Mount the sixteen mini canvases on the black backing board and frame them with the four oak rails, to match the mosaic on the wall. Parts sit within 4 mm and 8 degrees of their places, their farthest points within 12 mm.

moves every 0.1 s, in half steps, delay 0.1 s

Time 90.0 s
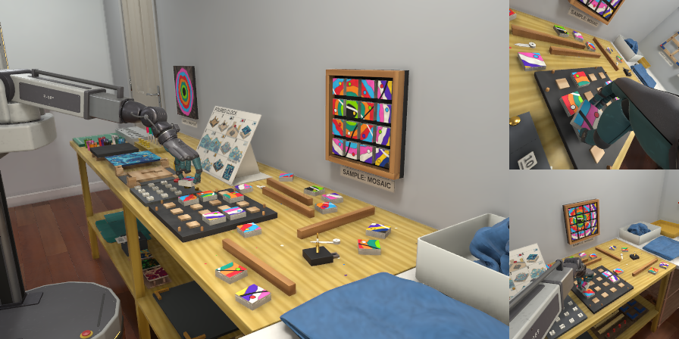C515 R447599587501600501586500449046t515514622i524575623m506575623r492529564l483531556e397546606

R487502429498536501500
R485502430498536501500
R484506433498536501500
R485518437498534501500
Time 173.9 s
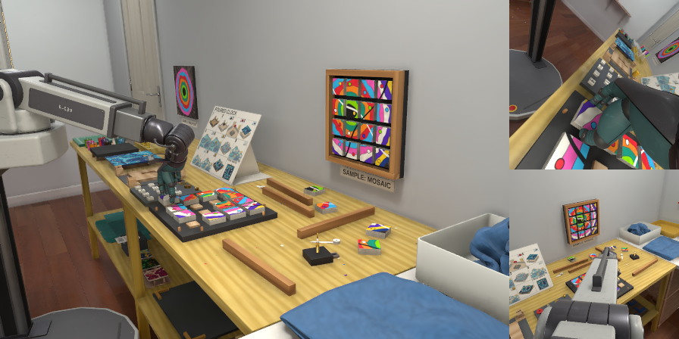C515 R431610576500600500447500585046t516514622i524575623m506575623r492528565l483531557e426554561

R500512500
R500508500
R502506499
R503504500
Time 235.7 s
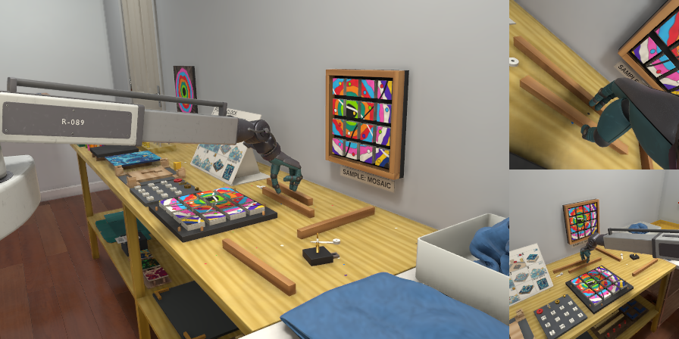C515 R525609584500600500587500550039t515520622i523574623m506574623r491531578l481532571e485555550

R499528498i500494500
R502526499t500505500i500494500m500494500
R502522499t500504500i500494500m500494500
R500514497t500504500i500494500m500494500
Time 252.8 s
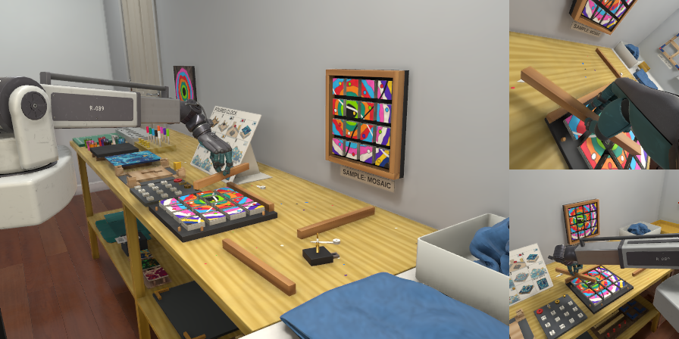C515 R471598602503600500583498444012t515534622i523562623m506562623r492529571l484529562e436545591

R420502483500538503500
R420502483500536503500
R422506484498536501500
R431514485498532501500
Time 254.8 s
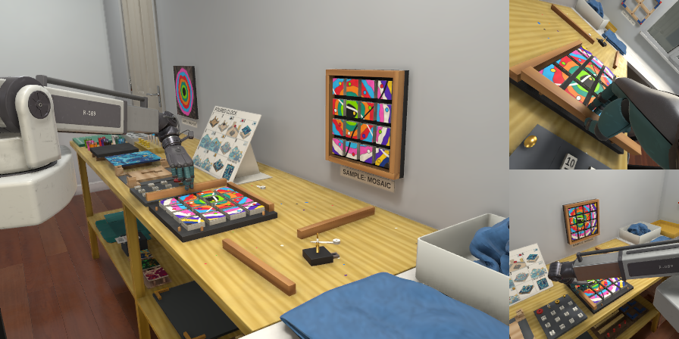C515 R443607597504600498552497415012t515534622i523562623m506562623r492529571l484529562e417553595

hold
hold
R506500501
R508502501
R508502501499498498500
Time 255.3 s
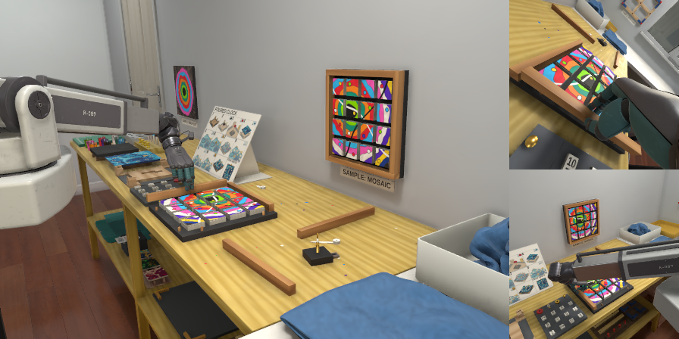C515 R444608597504600498552497415012t515534622i523562623m506562623r492529571l484529562e417554595

R506502501
R503504500
R502506499
R502506499
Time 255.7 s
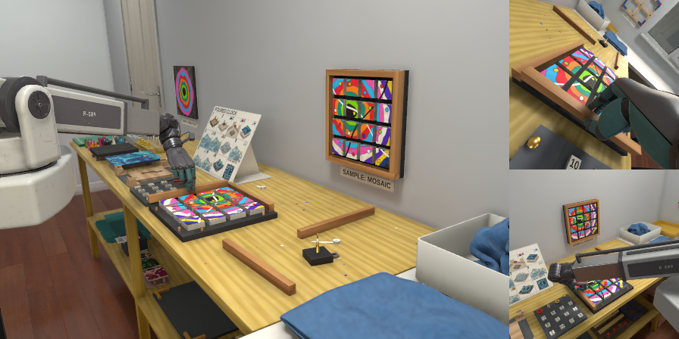C515 R444609597504600498553496415012t515534622i523562623m506562623r492529571l484529562e417555596

R502504499
R503506498
R503508498
hold
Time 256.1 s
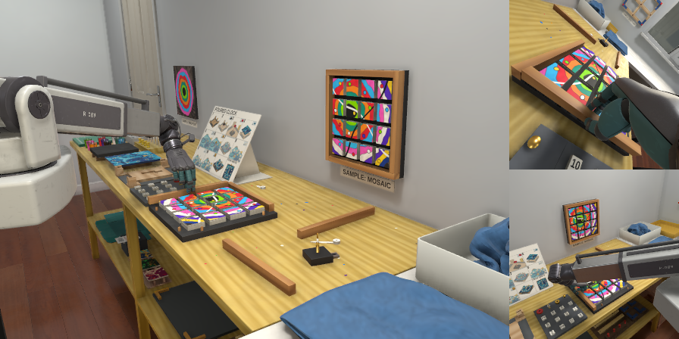C515 R444610597504600498553496415012t515534622i523562623m506561623r492529571l484529562e417556596

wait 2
R502500499t501511496i499494499m500494498r500500499l500500501
R502502499t500501500i500501500m500501500r500500501l500500501
R502500499t500499500r500500499l501500500
R502498499i500501500m500501500r500500499l501500500
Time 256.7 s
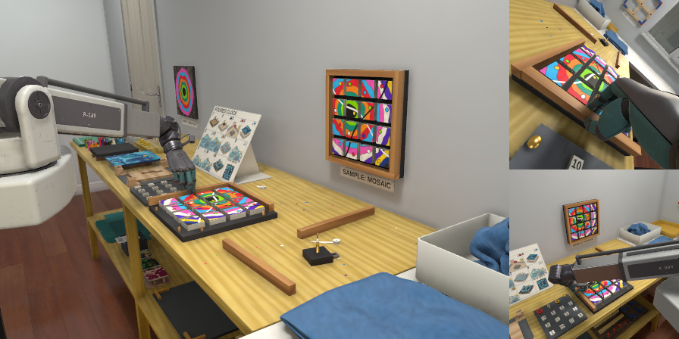C515 R444611597504600498553496415015t515533622i523563623m506563623r492529572l483529563e417557596

R502494499t500500499i500501500r500500499
R502488499t500499500i500501500m500501500
R502480499t500495500i500505500m500504500l500500501
R503476498t500492500i500508500m500508500r500501503l500500502
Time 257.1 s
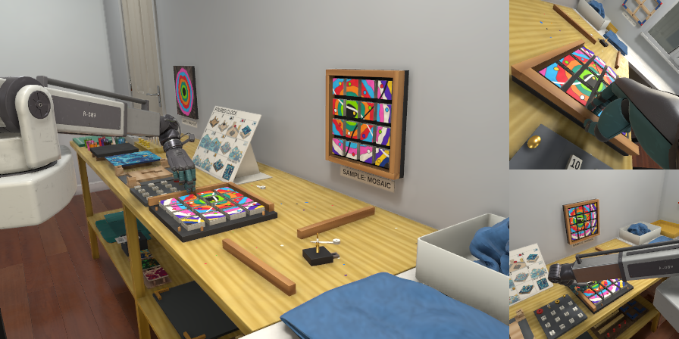C515 R444609597504600498553496415018t515531622i523564623m506564623r492529572l484529562e417556596

R509478489497500500500t500490500i501512500m500510500r499502504l499502505
R514486478494500499500t500491500i501510500m500509500r499502505
R518496470492502499500l500501504
R517504468490502500500i500501499r500501502l500501503
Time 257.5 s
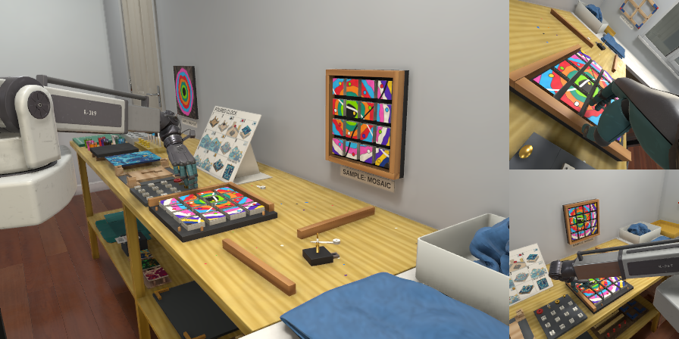C515 R446605594505600495553493415040t515521622i524576624m506575623r491531576l483531567e418552594

R512510479493500500500
R504516492
R502520499l500501501
R502522499l500501501
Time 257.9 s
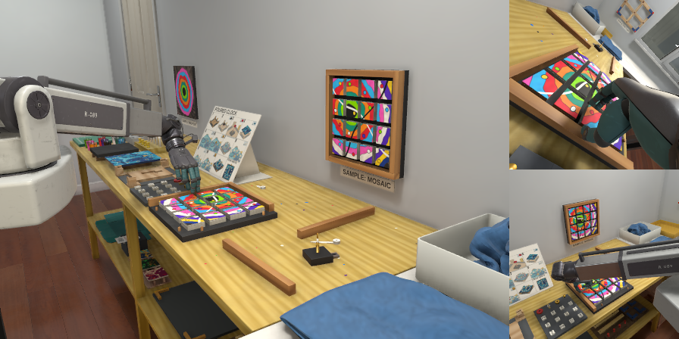C515 R448608591505599491552490415042t515519622i524576623m506576623r491532578l482531569e420555593

R502524499l500501502
R503528498
R503528498
Rt501497503
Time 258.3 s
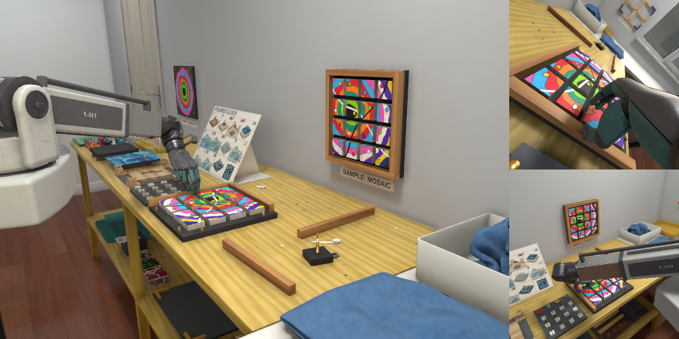C515 R447609591505600493552492415040t515521620i524576623m506576623r491532578l482532570e420556593

Rt501496504
Rt501495504
R505520497t501494503i500498500m501498499
R507498495t500498502
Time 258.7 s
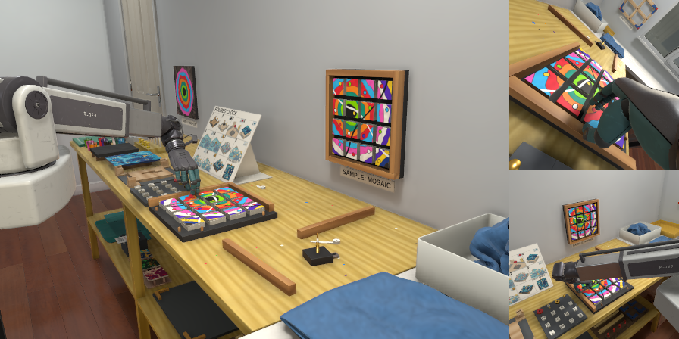C515 R447609591504600494552493415039t515522620i524576623m506576623r491532578l482532570e420556592

R511472492t501501501i500497500m500496499r500499499l500501500
R538456481t502513498i499492499m500492498r500499496l501500497
R566456466499500498500t502519496i499490499m499490498l501499496
R588474455500498500500t500497501i500502500m500503501r500500501l500500502
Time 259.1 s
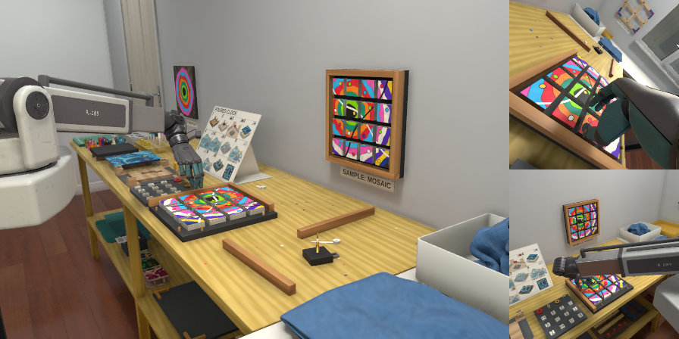C515 R453603588505600492552491415028t516527621i523570623m506570621r491531577l482532568e423552591

R596490452501498502500r500500502l500501502
R596498452l500501502
R596500452502498499500l500501502
R596500452503498500500
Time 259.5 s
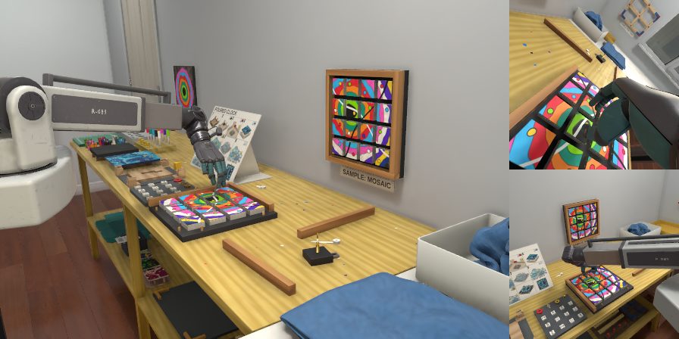C515 R473600578504600493553492416038t515521622i523574623m506574623r491531578l482532569e439549582

R598502451
R599502453502498499500
R597500454502498499500
R596500452503498500500
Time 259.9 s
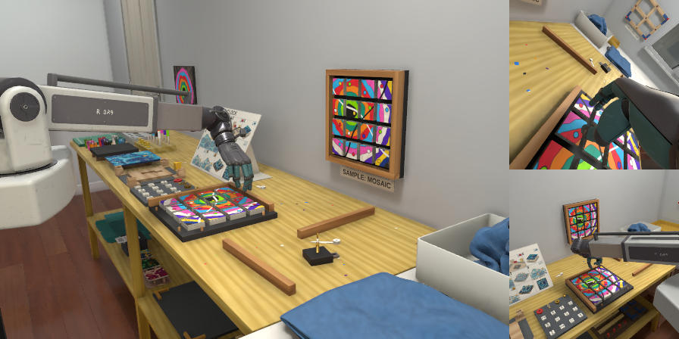C515 R493601568503600494554494416039t515520622i523574623m506574623r491531578l482532570e457548573

R596500452
R596500452503498500500
R599502453
R599502453503500500500
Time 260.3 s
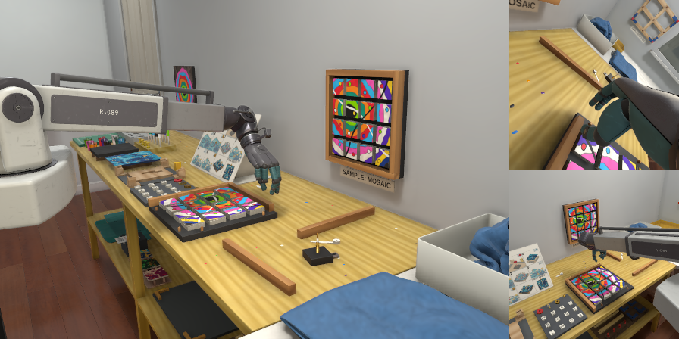C515 R514601558501600496555496417039t515520622i523574623m506574623r491531578l482532570e475548565

R596500452
R596500452502498499500
R597500454504498499500
R598500451503498500500
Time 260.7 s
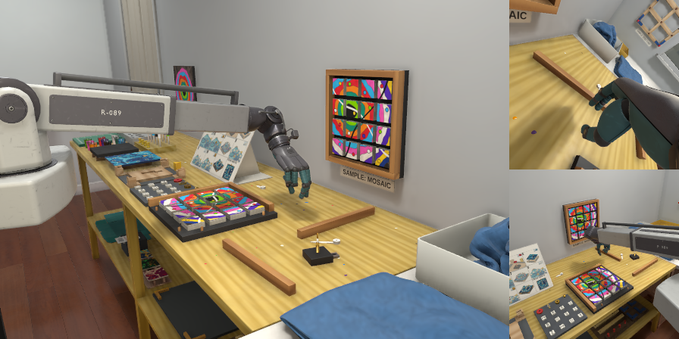C515 R535601548501600498556498417039t515520622i523574623m506574623r491531578l482532570e493548556

R596502452503498500500
R588514458
R576526461
R550536474
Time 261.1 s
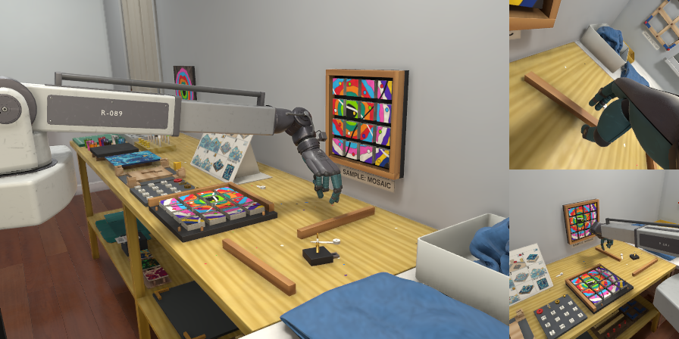C515 R556603538500600499557500418039t515520622i523574623m506574623r491531578l482532570e515550546

R527536486502498499500
R511524495
hold
hold
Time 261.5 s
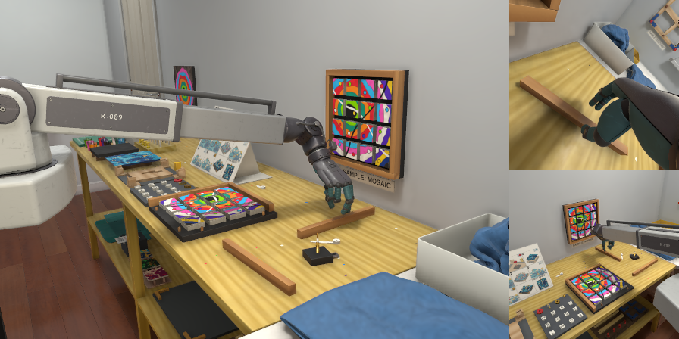C515 R559609536500600500557500418039t515520622i523574623m506574623r491531578l482532570e519555545

hold
hold
R502512499t500503500i500499500m500498500
R503524498500502500500t500506500i500496500m500495500
R503528498t500506500m500495500
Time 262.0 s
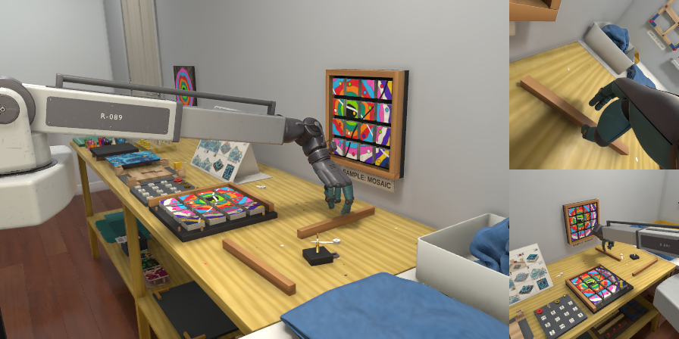C515 R559610537500600500557500418038t515521622i523574623m506574623r491531578l482532570e518556545

R502526499t500505500i500496500m500495500
R499522498t500505500i500496500m500495500
R499516498i500496500m500495500
R502508499t500504500i500496500m500495500
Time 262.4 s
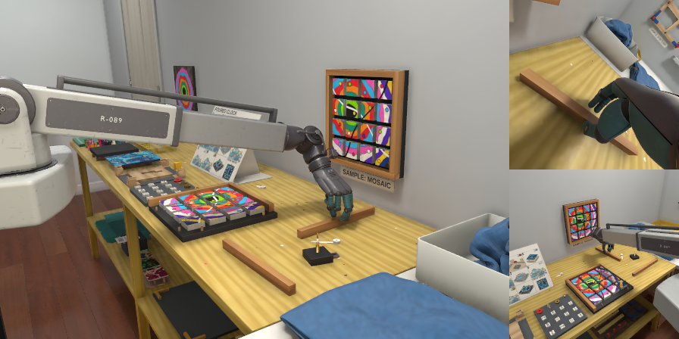C515 R559616536500600500557500418024t515528622i523568623m506567623r491531578l482532570e519561545

Rt500504500i500496500m500495500
Rt500505500i500496500m500495500
Rt500505500i500496500m500495500
Rt500500499i500496500m500500499
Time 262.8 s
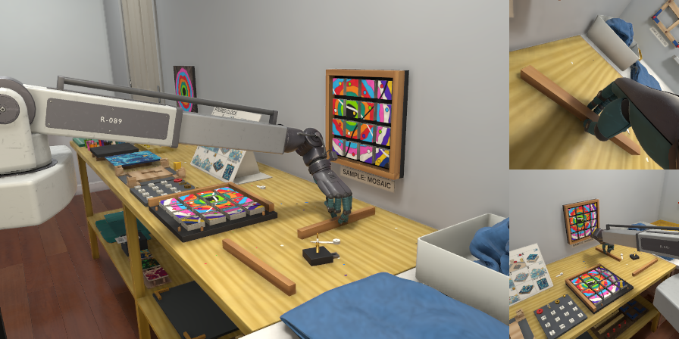C515 R560616537500600500557500418016t515532623i523563623m506562623r491531578l482532570e519561545

Ri500495499m500500499
Rt500507498i500498500m500495499
Rt501516495i499495499m500491497r500499497l501499498
Rt502524491i499492498m499488496r500499496l501499496
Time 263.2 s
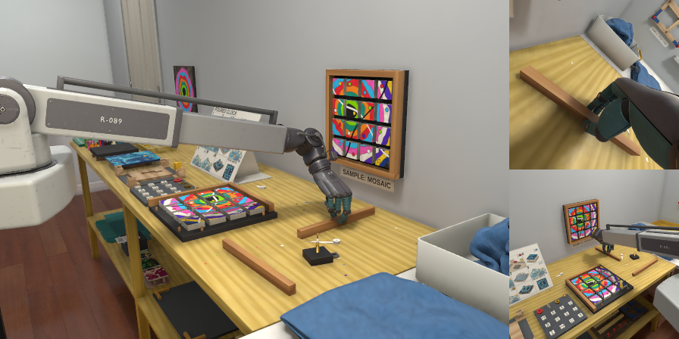C515 R560616537500600500557500418015t515531622i524561623m506561623r491531578l482532570e519561545

Rt503525490i498490497m499487494r500499496l502499496
Rr500499496l502499496
Rt503523490i498489497r500499496l502500496
Rm499486494r500499496l501499496
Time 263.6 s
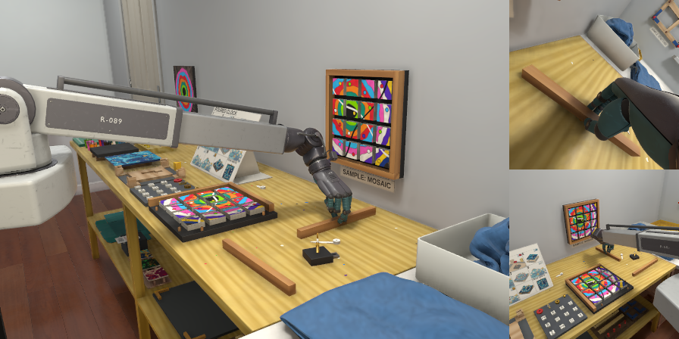C515 R560616537500600500557500418012t515534622i523561623m507561623r492530575l483531566e519561545

Rr500499496l501499500
hold
hold
Rt502522491
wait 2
